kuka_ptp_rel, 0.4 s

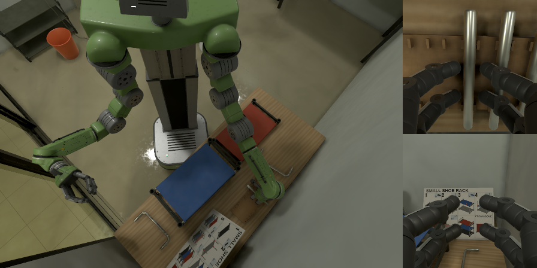R joints 53 0 38 78 135 -121 67, 511 -357 397, 70 71 0, 71 -70 0, 20, tips 18 -18 147, 18 18 147, -18 18 147, -18 -18 147. L joints 23 25 30 28 30 -98 -45, 563 404 25, 0 0 -100, -62 79 0, 20, tips 18 18 147, 18 -18 146, -18 -18 147, -18 18 146. Torso joints 712. Base. Camera 639 39 1303, -34 7 -94, 12 99 3

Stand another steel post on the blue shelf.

R: PTP_REL {A1 -0.16, A2 0.06, A3 -0.02, A4 -0.04, A5 -0.24, A6 0.18, A7 -0.10}
R: GRIP(20.4)
L: PTP_REL {A1 -0.07, A2 1.15, A3 -1.71, A4 -0.74, A5 -0.70, A6 1.62, A7 -0.64}
L: GRIP(14.2)
L: SET_thumb({thumb_x 0.2, thumb_y -5.3, thumb_z 0.6})
L: SET_index({index_x 0.0, index_y 4.1, index_z -0.2})
L: SET_middle({middle_x 0.0, middle_y 6.0, middle_z -0.2})
L: SET_ring({ring_x 0.0, ring_y -4.9, ring_z -0.4})
